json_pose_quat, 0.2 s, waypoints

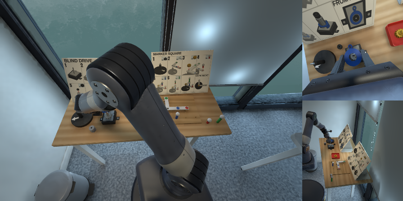R 469 295 128, 48 -9 -87, -21 -98 -1, 51. Head -14 52. Camera 14 136 719, 60 -15 -79, -24 -97 0
{"arm": {"position": [0.469, 0.295, 0.128], "rotation": [0.022, 0.962, -0.102, 0.253], "gripper": 0.051}, "head": [-0.245, 0.908]}

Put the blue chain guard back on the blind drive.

{"arm": {"position": [0.474, 0.296, 0.103], "rotation": [0.021, 0.962, -0.104, 0.252], "gripper": 0.045}}
